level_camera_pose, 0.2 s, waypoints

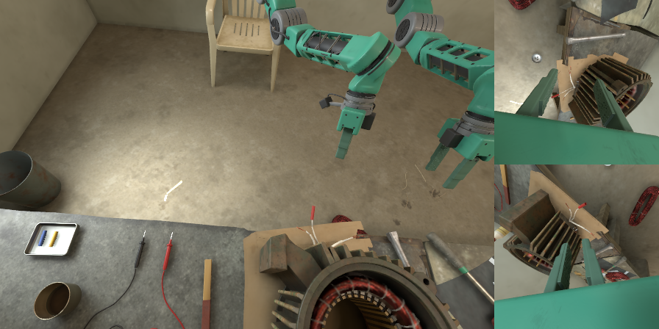R 283 503 303, -1 87 -50, 55 42 72, 21. L 529 492 244, -1 90 -44, -11 -44 -89, 64. Base. Camera 788, 5 88 47, 100 -6 0
R571626326499587450555542572021 L632623311499590456489456411064 B500500500

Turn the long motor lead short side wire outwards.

R574626318504583444540550577021 L630623310500586449465452420064
